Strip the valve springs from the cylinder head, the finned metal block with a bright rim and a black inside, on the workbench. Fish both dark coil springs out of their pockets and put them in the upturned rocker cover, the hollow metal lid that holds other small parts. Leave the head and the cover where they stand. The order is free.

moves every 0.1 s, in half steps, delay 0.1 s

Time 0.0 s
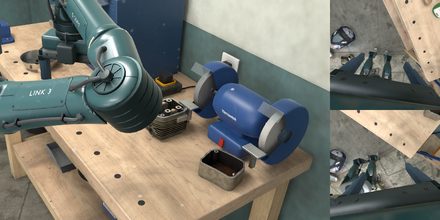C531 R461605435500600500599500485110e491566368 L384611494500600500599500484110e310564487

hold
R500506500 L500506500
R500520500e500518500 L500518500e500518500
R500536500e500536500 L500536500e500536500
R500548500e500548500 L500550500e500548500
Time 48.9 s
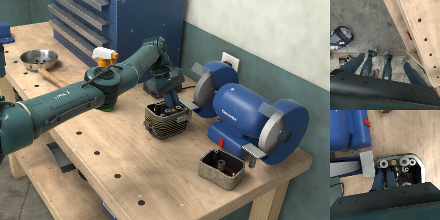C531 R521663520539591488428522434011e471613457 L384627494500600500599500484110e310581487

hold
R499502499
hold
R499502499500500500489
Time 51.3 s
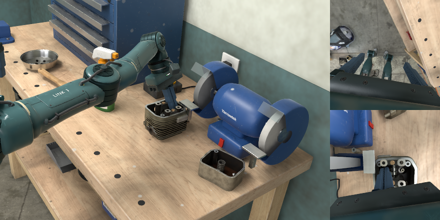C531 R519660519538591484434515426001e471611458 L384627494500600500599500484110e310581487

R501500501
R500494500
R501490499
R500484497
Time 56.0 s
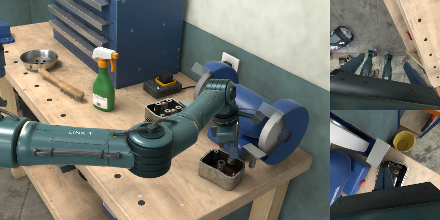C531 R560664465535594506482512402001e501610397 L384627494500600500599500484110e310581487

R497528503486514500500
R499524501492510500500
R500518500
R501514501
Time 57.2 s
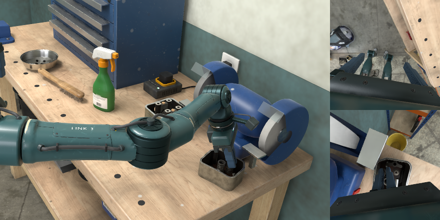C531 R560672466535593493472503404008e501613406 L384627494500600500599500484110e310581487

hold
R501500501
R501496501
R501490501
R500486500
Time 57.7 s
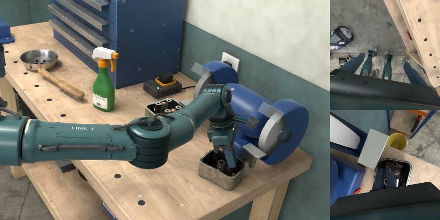C531 R560672466535593493472503404008e501613406 L384627494500600500599500484110e310581487

R497484500
R496486502
R499490501
hold
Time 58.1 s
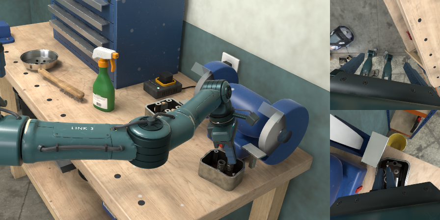C531 R560668466535593493472503404008e501613406 L384627494500600500599500484110e310581487

R500500500
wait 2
R499498499
R497492500
R490472502
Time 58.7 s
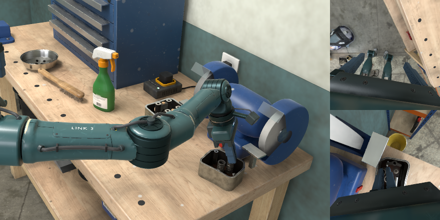C531 R560668466535593493472503404008e501613406 L384627494500600500599500484110e310581487

R483454503
R477438503
R473428505499500501505
R470422505
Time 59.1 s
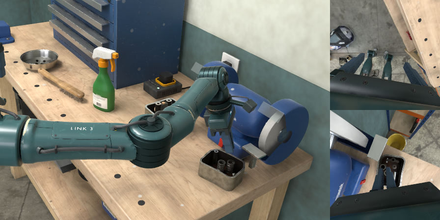C531 R555656467535593493472503404010e501610404 L384627494500600500599500484110e310581487

R468420502500500500535
R463420495500500500500
R456422491499500501540
R457430490499500501539
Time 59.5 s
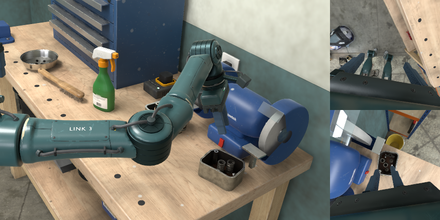C531 R549641467535593493471504404035e501608403 L384627494500600500599500484110e310581487

R463442493
R477464495
R489484498
R497496500
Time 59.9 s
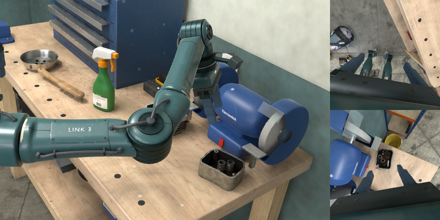C531 R542630465535593493471503404070e501606402 L384627494500600500599500484110e310581487

hold
hold
R500500500
hold
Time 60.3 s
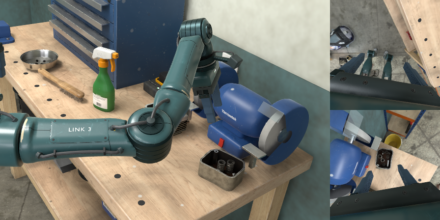C531 R542630465535594492471503404070e501606402 L384627494500600500599500484110e310581487

hold
hold
hold
hold
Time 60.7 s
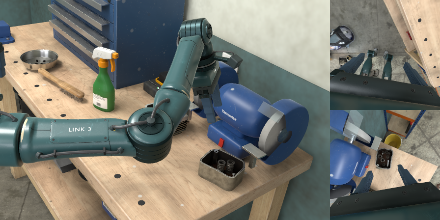C531 R542630465535594492471503404070e501606402 L384627494500600500599500484110e310581487

done
